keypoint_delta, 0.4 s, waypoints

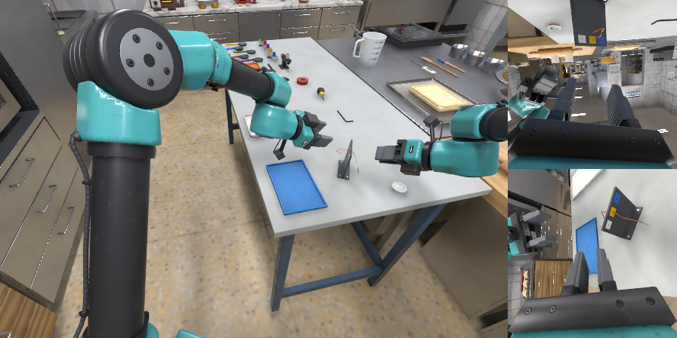R 355 453 520, -61 50 62, 75 62 23, 16. L 199 436 591, 86 42 28, -19 -25 95, 46. Camera 625, 0 70 72, 100 0 0

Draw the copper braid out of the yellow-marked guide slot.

R507551512504450529478471507 L528532540521499466490516469
